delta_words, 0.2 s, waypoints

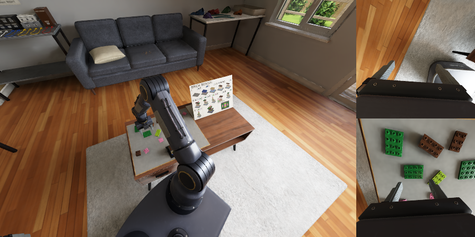R -233 746 498, 1 100 0, 86 0 52, 70. L -625 648 -107, 0 100 0, 66 0 75, 110. Base. Head -49 50. Camera 1245, 0 77 64, 100 0 0

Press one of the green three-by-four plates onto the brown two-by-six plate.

R left 10 down 22 away 6 cw 5 L right 0 B500501500
